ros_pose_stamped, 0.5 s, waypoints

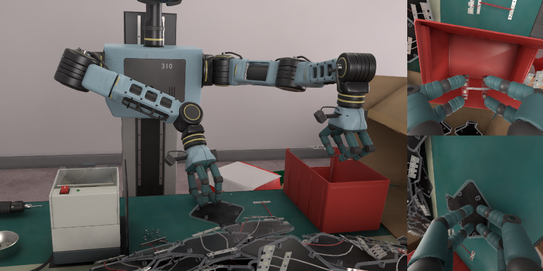R 532 96 23, 60 16 -78, -76 -20 -62, 4, tips 19 -10 131, 19 10 131, -19 10 131, -19 -10 131. L 601 400 137, 1 0 -100, -99 -14 -1, 25, tips 19 21 109, 19 -21 109, -19 -24 109, -19 22 109. Camera 1411 -123 456, -93 21 -29, 21 98 4
right_pose: {position: {x: 0.5323, y: 0.0960, z: 0.0231}, orientation: {x: -0.750, y: 0.574, z: -0.199, w: 0.262}}
right_gripper: {position: 0.0040}
right_thumb: {thumb_x: 0.0186, thumb_y: -0.0100, thumb_z: 0.1312}
right_index: {index_x: 0.0186, index_y: 0.0102, index_z: 0.1306}
right_middle: {middle_x: -0.0186, middle_y: 0.0097, middle_z: 0.1311}
right_ring: {ring_x: -0.0186, ring_y: -0.0099, ring_z: 0.1314}
left_pose: {position: {x: 0.6005, y: 0.4002, z: 0.1373}, orientation: {x: -0.754, y: 0.657, z: -0.002, w: 0.003}}
left_gripper: {position: 0.0253}
left_thumb: {thumb_x: 0.0186, thumb_y: 0.0208, thumb_z: 0.1088}
left_index: {index_x: 0.0186, index_y: -0.0208, index_z: 0.1091}
left_middle: {middle_x: -0.0186, middle_y: -0.0237, middle_z: 0.1093}
left_ring: {ring_x: -0.0186, ring_y: 0.0220, ring_z: 0.1091}

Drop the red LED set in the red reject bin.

right_pose: {position: {x: 0.5316, y: 0.0957, z: 0.0174}, orientation: {x: -0.750, y: 0.575, z: -0.198, w: 0.260}}
right_gripper: {position: 0.0177}
right_thumb: {thumb_x: 0.0186, thumb_y: -0.0103, thumb_z: 0.1314}
right_index: {index_x: 0.0186, index_y: 0.0244, index_z: 0.1350}
right_middle: {middle_x: -0.0186, middle_y: 0.0237, middle_z: 0.1351}
right_ring: {ring_x: -0.0186, ring_y: -0.0098, ring_z: 0.1314}
left_pose: {position: {x: 0.6021, y: 0.3996, z: 0.1367}, orientation: {x: -0.753, y: 0.658, z: -0.001, w: -0.001}}
left_gripper: {position: 0.0111}
left_thumb: {thumb_x: 0.0185, thumb_y: 0.0198, thumb_z: 0.1088}
left_index: {index_x: 0.0186, index_y: -0.0193, index_z: 0.1081}
left_middle: {middle_x: -0.0186, middle_y: -0.0222, middle_z: 0.1083}
left_ring: {ring_x: -0.0186, ring_y: 0.0205, ring_z: 0.1081}
